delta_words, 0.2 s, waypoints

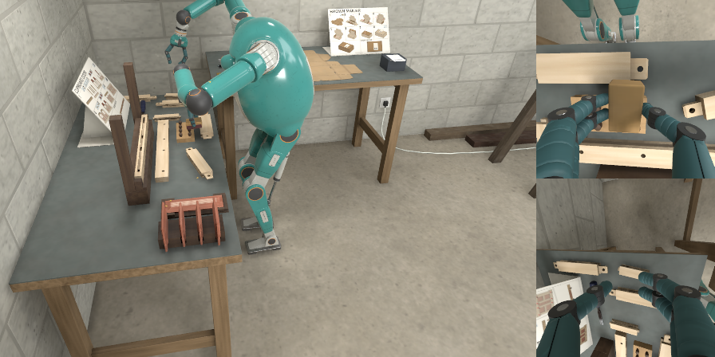R -485 757 2169, -27 96 -7, 93 28 22, 35, tips 0 -27 146, 12 25 147, -12 25 147. L -326 857 1686, 10 99 9, 13 8 -99, 39, tips 0 28 145, 12 -28 146, -12 -28 146. Base. Camera 1703, 1 57 82, 100 -1 0

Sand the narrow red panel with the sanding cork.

R right 0 tipaway 0 close 1t500500500i500500500m500499500 L right 14 down 1 near 52 tipaway 1 tipright 1 close 15t500471489i500523493m500523493
